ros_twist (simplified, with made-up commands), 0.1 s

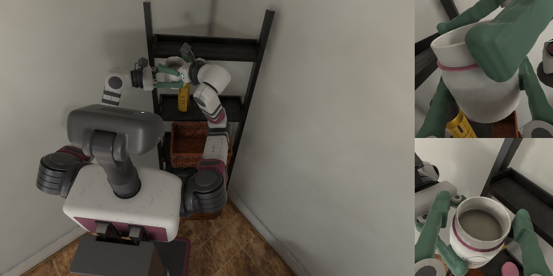R 490 -42 1486, 62 72 -31, 76 -65 1, 88. L 489 -52 1431, 33 -94 -3, -94 -34 3, 80. Camera -183 -171 2012, 58 -2 -81, 9 -99 10

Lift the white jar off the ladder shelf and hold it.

right_twist: {linear: {x: -0.024, y: -0.028, z: 0.019}, angular: {x: 0.00, y: 0.00, z: 0.00}}
right_gripper: {position: 0.088}
left_twist: {linear: {x: 0.000, y: 0.000, z: 0.000}, angular: {x: 0.00, y: 0.00, z: 0.00}}
left_gripper: {position: 0.066}
